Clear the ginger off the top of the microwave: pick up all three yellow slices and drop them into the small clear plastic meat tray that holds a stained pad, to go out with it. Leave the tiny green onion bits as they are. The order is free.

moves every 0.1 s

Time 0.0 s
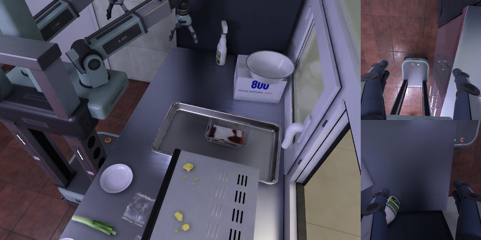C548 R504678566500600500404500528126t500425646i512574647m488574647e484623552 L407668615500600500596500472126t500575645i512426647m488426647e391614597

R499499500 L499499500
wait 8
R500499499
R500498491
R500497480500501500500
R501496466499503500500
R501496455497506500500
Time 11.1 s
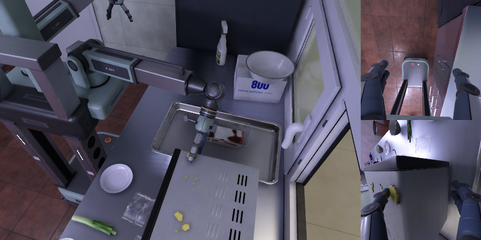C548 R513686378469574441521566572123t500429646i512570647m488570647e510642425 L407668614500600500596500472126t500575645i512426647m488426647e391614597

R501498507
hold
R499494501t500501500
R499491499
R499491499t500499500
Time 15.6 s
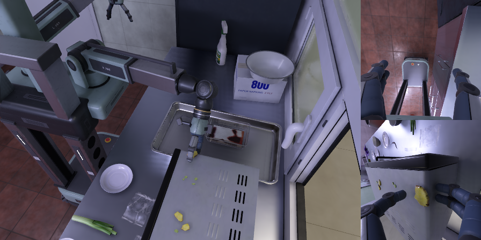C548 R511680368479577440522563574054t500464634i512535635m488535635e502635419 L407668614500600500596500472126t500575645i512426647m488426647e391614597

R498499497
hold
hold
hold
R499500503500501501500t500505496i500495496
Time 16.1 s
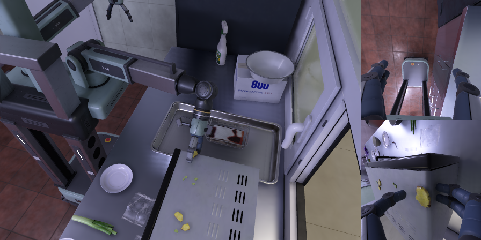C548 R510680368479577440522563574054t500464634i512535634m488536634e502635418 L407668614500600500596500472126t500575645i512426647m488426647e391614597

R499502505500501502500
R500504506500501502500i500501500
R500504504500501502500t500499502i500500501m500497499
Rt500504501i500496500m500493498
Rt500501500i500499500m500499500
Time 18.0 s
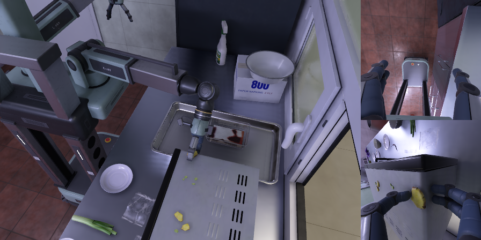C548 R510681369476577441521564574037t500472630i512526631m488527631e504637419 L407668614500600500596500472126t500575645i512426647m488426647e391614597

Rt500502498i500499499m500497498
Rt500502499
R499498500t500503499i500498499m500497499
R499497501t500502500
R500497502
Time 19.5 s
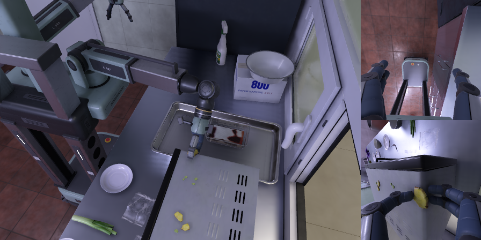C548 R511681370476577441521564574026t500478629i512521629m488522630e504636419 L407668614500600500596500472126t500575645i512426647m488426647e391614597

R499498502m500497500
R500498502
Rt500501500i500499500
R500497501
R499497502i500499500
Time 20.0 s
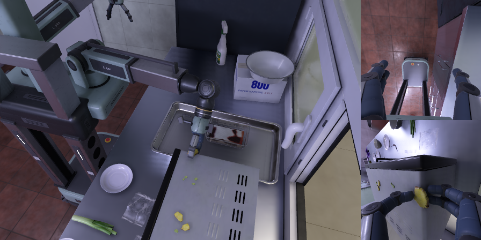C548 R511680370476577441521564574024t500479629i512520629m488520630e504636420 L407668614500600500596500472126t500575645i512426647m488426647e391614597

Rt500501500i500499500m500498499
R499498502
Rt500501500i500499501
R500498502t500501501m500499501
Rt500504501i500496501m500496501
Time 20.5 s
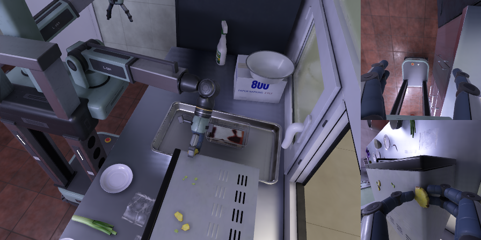C548 R511680371476577441521564574021t500480629i512519630m488518630e504636420 L407668614500600500596500472126t500575645i512426647m488426647e391614597

R500497502
Rt500499500i500495500m500501500
Ri500495500m500501500
R499498502t500499500i500499500m500499500
Rt500503499i500499499m500497499
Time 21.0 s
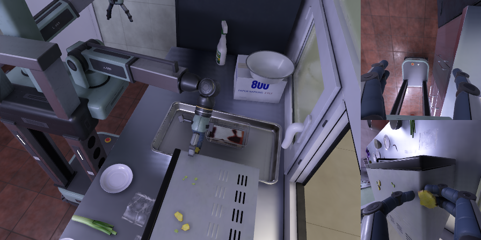C548 R511679371476577441521564574018t500481630i512515631m488517631e504635421 L407668614500600500596500472126t500575645i512426647m488426647e391614597

R499497501i500499499
Rt500503499i500499499m500497499
R500497502
Ri500499500
Rt500501500i500499500
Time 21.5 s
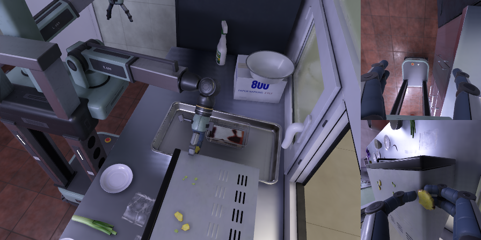C548 R511679372476577441521564574012t500484629i512514630m488514630e504635421 L407668614500600500596500472126t500575645i512426647m488426647e391614597

R499498502i500499500m500499500
Rt500501501i500498501m500499501
R500498502t500504501i500496501m500496501
R500497502t500504501i500495501m500496501
Rt500505500i500495500m500499500
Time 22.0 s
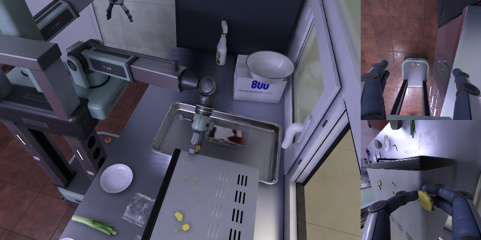C548 R511679372476577441521564574005t500488630i512510631m488511631e505635421 L407668614500600500596500472126t500575645i512426647m488426647e391614597

R499497502t500504500i500499500m500501500
Rt500504500i500500499
Rt500504500m500501500
R500498502t500500499i500499499m500499499
R500497502t500501498i500497498m500497498
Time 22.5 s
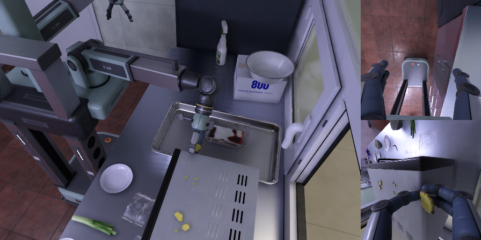C548 R511678373476577441521564574002t500492629i512509631m488512631e505634421 L407668614500600500596500472126t500575645i512426647m488426647e391614597

R500497502i500497499
R500496503m500498499
R500495504
R500494505i500499500m500499500
R501493507t500500501i500499501m500499501
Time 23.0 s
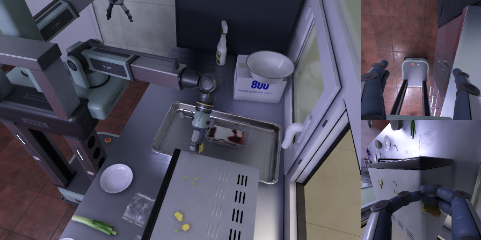C548 R512677374476577441521564574000t500492628i512507630m488510630e505633422 L407668614500600500596500472126t500575645i512426647m488426647e391614597

R501494507t500502502i500497501m500496501
hold
Rm500495500
R499498502t500501499i500498499m500499499
R499498501t500502498i500497498m500499499
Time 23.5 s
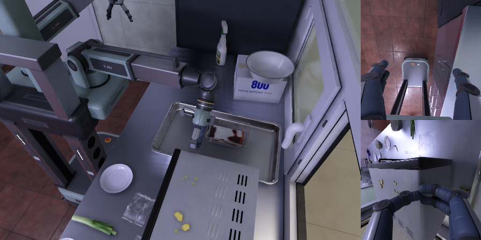C548 R512676375476577441521564574000t500494630i512504631m488506630e505632424 L407668614500600500596500472126t500575645i512426647m488426647e391614597

hold
R499499500t500502499i500498499
hold
hold
hold
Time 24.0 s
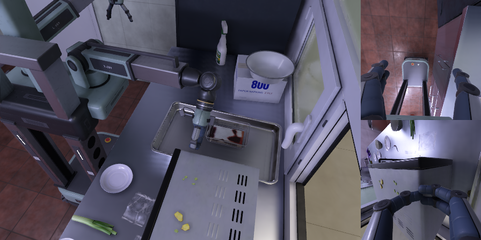C548 R512676375476577441521564574000t500495629i512504630m488506630e505632424 L407668614500600500596500472126t500575645i512426647m488426647e391614597

hold
hold
hold
hold
R504499509501500499500
R510500518503500499500t500496503i500505504m500505504
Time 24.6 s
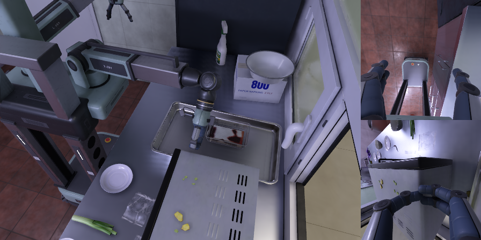C548 R512676376476577441521564574000t500495629i512504630m488506630e505632424 L407668614500600500596500472126t500575645i512426647m488426647e391614597

R516504527507500497500t500480512i500521511m500516509
R519508530510500496500t500472514i500527512m500532514
R519514529512499495500t500467510i500533510m500528510
R519518526513499495500m500521505
R518523523513499495500t500488501m500511502
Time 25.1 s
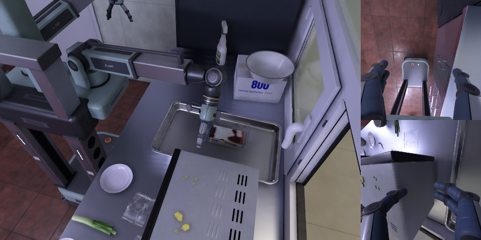C548 R520681388481586452524551583060t500460644i512538645m488537644e510632428 L407668614500600500596500472126t500575645i512426647m488426647e391614597

R517527520513500495500
R515530517513500494500
R514533514513500494500
R512534510513499494500
R511535508513499494500
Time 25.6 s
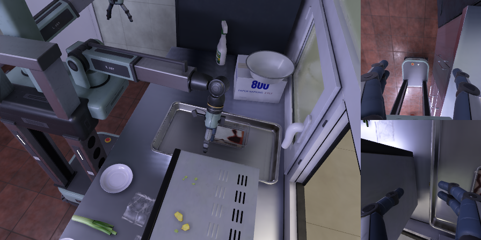C548 R528695395488595470527532591069t500456644i512543645m488543645e513639425 L407668614500600500596500472126t500575645i512426647m488426647e391614597

R508536506513499494500
R507537505513500494500
R506538504512500495500
R505538502511500495500
R503537502508499496500
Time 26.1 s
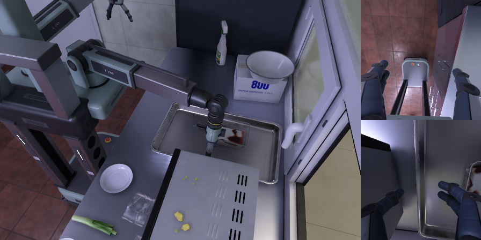C548 R532713397496599489528512595069t500456644i512543645m488543645e512652417 L407668614500600500596500472126t500575645i512426647m488426647e391614597

R502536502505499498500
R501529502
R500521501
R499511500
R499504500500500499500
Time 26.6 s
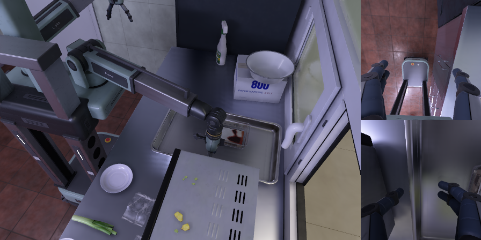C548 R532725398498600493528507596069t500456644i512543645m488543645e512662415 L407668614500600500596500472126t500575645i512426647m488426647e391614597

hold
hold
hold
R499499501
R500502501
R500504501
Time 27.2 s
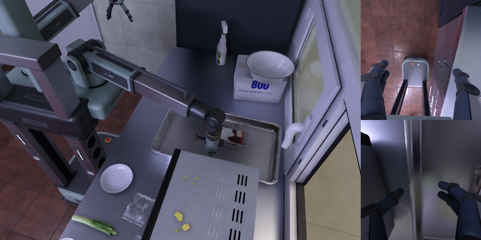C548 R532726398498600493528507596069t500456644i512543645m488543645e512663415 L407668614500600500596500472126t500575645i512426647m488426647e391614597

R500505501
R499505501
R499505502
R499505502
R500505501
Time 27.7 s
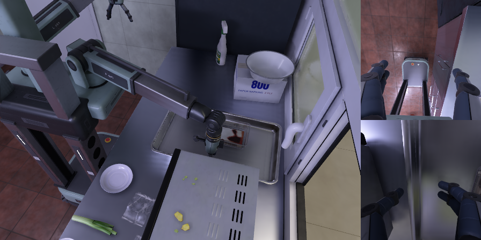C548 R532729398498600493528507596069t500456644i512543645m488543645e512665415 L407668614500600500596500472126t500575645i512426647m488426647e391614597

R500505501
R500505501
R499505502
R499505502
R500504503
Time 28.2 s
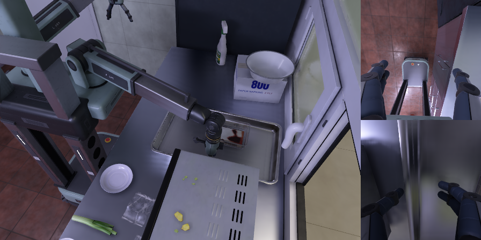C548 R533732398498600493528507596069t500456644i512543645m488543645e512668415 L407668614500600500596500472126t500575645i512426647m488426647e391614597

R500504504
R501503505
R501501506
R501500507
R501499508
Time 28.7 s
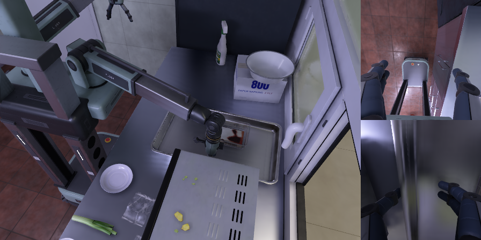C548 R533734400498600493528507596071t500454644i512543645m488543645e513669417 L407668614500600500596500472126t500575645i512426647m488426647e391614597

R502499508
R502499509
R502499509t500505500
R502499509t500506500
R502499509t500507501
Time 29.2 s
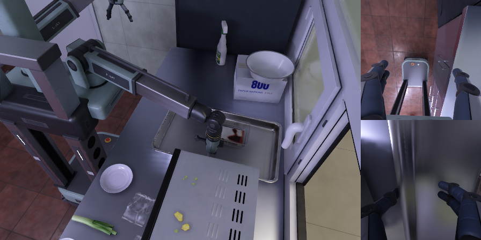C548 R534734402498600493528507596074t500451644i512543645m488543645e513669419 L407668614500600500596500472126t500575645i512426647m488426647e391614597

R502499509t500508500
R502499508t500510500
hold
Rt500511500
Rt500508500
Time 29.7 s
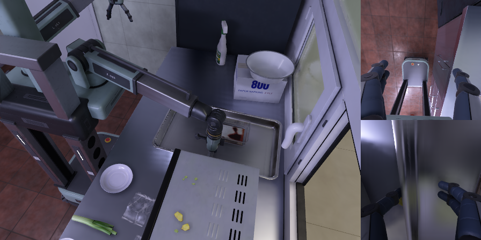C548 R535734405498600493528507596068t500457644i512543645m488543645e514669421 L407668614500600500596500472126t500575645i512426647m488426647e391614597

R499498502
Rt500504500
hold
Rt500502500
hold
Rt500501500
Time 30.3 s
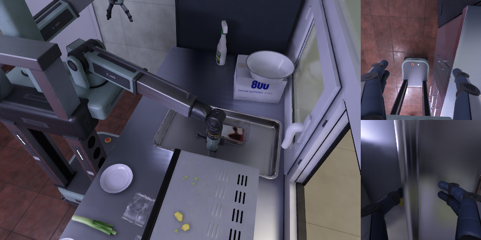C548 R534734405498600493528507596066t500459644i512543645m488543645e514669421 L407668614500600500596500472126t500575645i512426647m488426647e391614597

hold
R500499503t500500499
R502499508t500499499
R504499514
R506498521t500499500
R507498526t500503500
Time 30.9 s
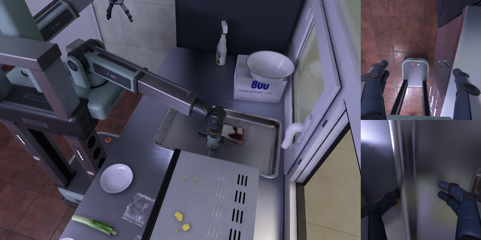C548 R536734408498600493528507596073t500452644i512543645m488543645e514669424 L407668614500600500596500472126t500575645i512426647m488426647e391614597

R508498530
R508498531t500507500
R508498530t500508500
R507498527t500509500
R505499522t500509500
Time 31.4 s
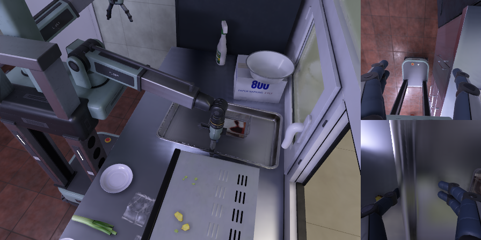C548 R539734420498600493528507596073t500453644i512543645m488543645e517669434 L407668614500600500596500472126t500575645i512426647m488426647e391614597

R503498514t500509500
R501497505t500509500
R499494498
R497489493
R497483492
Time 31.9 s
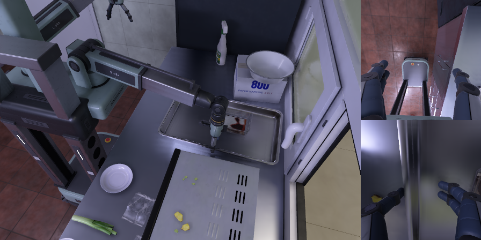C548 R540732422498600493527507596065t500461644i512543645m488543645e517668436 L407668614500600500596500472126t500575645i512426647m488426647e391614597

R497478493t500501500
R498479495t500496500
R498485498t500494500
hold
hold
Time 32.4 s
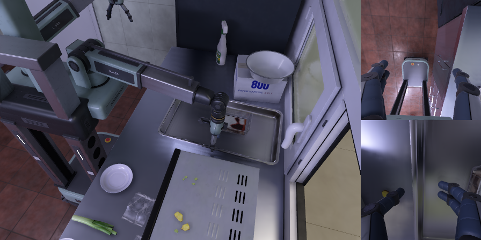C548 R539726420498600493528507596068t500457644i512543645m488543645e517662434 L407668614500600500596500472126t500575645i512426647m488426647e391614597

hold
R500492495499504500500t500502497i500496494m500496494
R499486490499508499500t500508492i500488485m500488485
R500483484498514498500t500511486
R500485482497519497500t500510489i500490492m500490492
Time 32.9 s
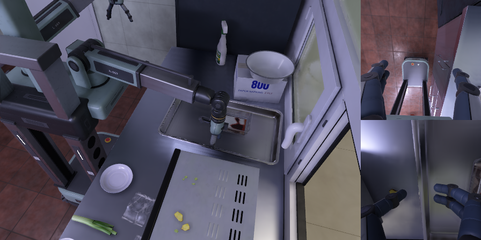C548 R539722417499600492536507593050t500464636i512532633m488532633e517659432 L407668614500600500596500472126t500575645i512426647m488426647e391614597

R501489480496522496500t500507493i500490497m500490497
R501492479496523496500i500487499m500487499
R502494478496522495500t500503499i500488499m500487499
R502495478497522495500t500505500i500488500m500488500
R502497478497522495500t500514500i500495500m500495500
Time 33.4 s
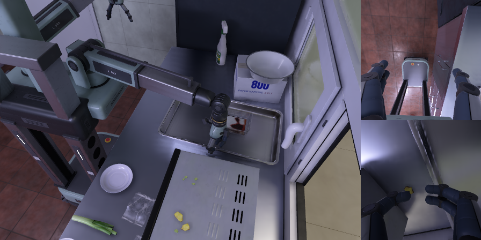C548 R540719406502599487568509573023t500474629i512514630m488514631e516657426 L407668614500600500596500472126t500575645i512426647m488426647e391614597

R502499477497523495500t500512500i500495500m500496500
R502501478497523495500t500510500
R502503478497522494500t500498499m500497499
R502505479497522494500t500502497i500494498m500494498
R502506479497522494500t500500499i500499500m500499500
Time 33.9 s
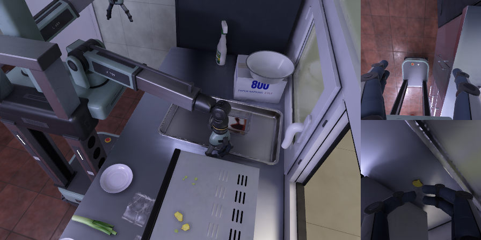C548 R541721396504598482589504545008t500484628i512509630m488509629e517659420 L407668614500600500596500472126t500575645i512426647m488426647e391614597

R502507480498522494500t500507497i500496498m500496498
R502509480498522493500t500503502i500502501m500502501
R501510481498522493500t500502500i500499500m500499500
R501512482498522493500t500500502i500503501m500503501
R501513483498522493500i500502501m500502501
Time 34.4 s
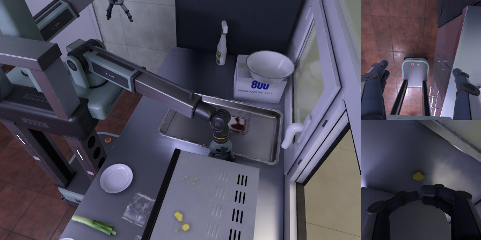C548 R543726387507597477599496512005t500488629i512510630m488510630e517663414 L407668614500600500596500472126t500575645i512426647m488426647e391614597

R501515484498522493500
R501516486498521492500
R501517487498520492500
R500516490499515494500
R500515492499510496500
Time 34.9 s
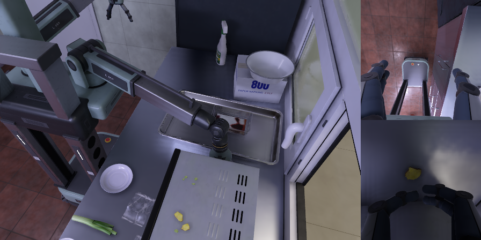C548 R543733381509596473598486485006t500488629i512511630m488511630e516671411 L407668614500600500596500472126t500575645i512426647m488426647e391614597

R499509496
hold
R499499500
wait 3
R499499501
R500501501
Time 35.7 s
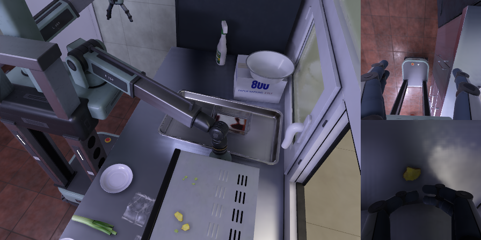C548 R543736380510595472597484481006t500488629i512511630m488511630e516673410 L407668614500600500596500472126t500575645i512426647m488426647e391614597

R500503501
R500505501
R500505501
R500505501
R500505501
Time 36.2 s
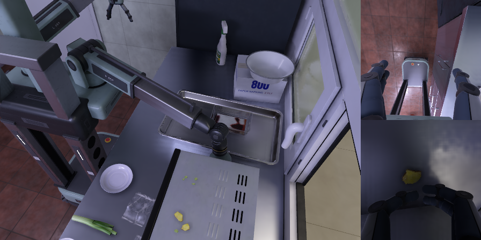C548 R544738380510595472597484481006t500488629i512511630m488511630e516675410 L407668614500600500596500472126t500575645i512426647m488426647e391614597

R500505501
R499505501
R499505501
R499505501
R499505501
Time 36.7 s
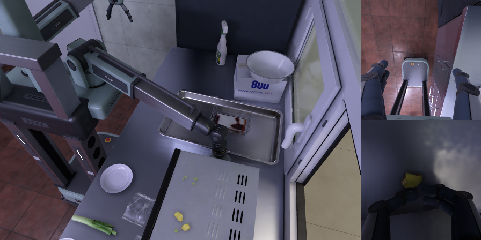C548 R544741380510595472597484481006t500488629i512511630m488511630e516678410 L407668614500600500596500472126t500575645i512426647m488426647e391614597

R499505501
R499505501
R500505501
R499498501
hold
